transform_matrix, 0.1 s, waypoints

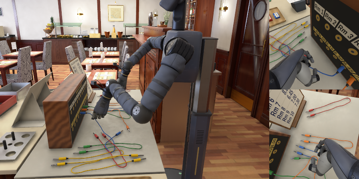R 456 -293 140, 40 64 -65, 9 -74 -67, 11, tips 17 28 106, 17 66 108, 7 43 74, -10 40 66, -21 39 59. L 523 71 106, 41 -49 -77, -17 -87 47, 11, tips 17 -28 106, 17 -65 108, 6 -44 74, -10 -40 67, -21 -40 59. Camera 230 1175 635, 5 -95 -31, -100 -5 1
right matrix: 0.913 0.086 0.398 0.456 -0.212 -0.736 0.644 -0.293 0.348 -0.672 -0.654 0.140; gripper: 0.011; thumb: 0.017 0.028 0.106; index: 0.017 0.066 0.108; middle: 0.007 0.043 0.074; ring: -0.010 0.040 0.066; little: -0.021 0.039 0.059
left matrix: 0.896 -0.169 0.412 0.523 0.062 -0.868 -0.492 0.071 0.441 0.466 -0.767 0.106; gripper: 0.011; thumb: 0.017 -0.028 0.106; index: 0.017 -0.065 0.108; middle: 0.006 -0.044 0.074; ring: -0.010 -0.040 0.067; little: -0.021 -0.040 0.059

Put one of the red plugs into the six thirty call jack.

right matrix: 0.913 0.085 0.399 0.455 -0.212 -0.736 0.643 -0.293 0.348 -0.672 -0.654 0.141; gripper: 0.012; thumb: 0.016 0.028 0.106; middle: 0.007 0.044 0.074
left matrix: 0.792 -0.523 0.316 0.494 -0.362 -0.818 -0.447 0.140 0.492 0.240 -0.837 0.087; gripper: 0.012; thumb: 0.017 -0.027 0.106; ring: -0.010 -0.040 0.068
